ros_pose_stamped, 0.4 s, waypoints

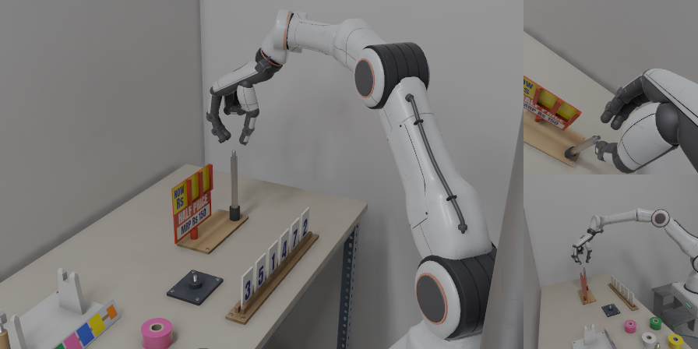R 779 -222 235, 0 0 -100, 95 30 0, 31, tips 21 40 176, 34 93 178, 9 93 178, -14 57 94, -30 55 85. Base. Camera -256 761 771, 63 -66 -41, -72 -69 1
pose: {position: {x: 0.7790, y: -0.2225, z: 0.2354}, orientation: {x: -0.593, y: -0.805, z: -0.001, w: 0.002}}
gripper: {position: 0.0312}
thumb: {thumb_x: 0.0213, thumb_y: 0.0401, thumb_z: 0.1764}
index: {index_x: 0.0335, index_y: 0.0925, index_z: 0.1777}
middle: {middle_x: 0.0088, middle_y: 0.0927, middle_z: 0.1776}
ring: {ring_x: -0.0138, ring_y: 0.0574, ring_z: 0.0938}
little: {little_x: -0.0303, little_y: 0.0555, little_z: 0.0848}
base: {forward: 0.0000, left: 0.0000, turn_left: 0.000}

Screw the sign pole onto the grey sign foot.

pose: {position: {x: 0.7789, y: -0.2222, z: 0.2194}, orientation: {x: -0.591, y: -0.807, z: -0.001, w: 0.002}}
gripper: {position: 0.0269}
thumb: {thumb_x: 0.0213, thumb_y: 0.0431, thumb_z: 0.1764}
index: {index_x: 0.0335, index_y: 0.0917, index_z: 0.1778}
middle: {middle_x: 0.0088, middle_y: 0.0912, middle_z: 0.1776}
ring: {ring_x: -0.0138, ring_y: 0.0574, ring_z: 0.0935}
little: {little_x: -0.0298, little_y: 0.0549, little_z: 0.0846}
base: {forward: 0.0001, left: 0.0000, turn_left: 0.000}
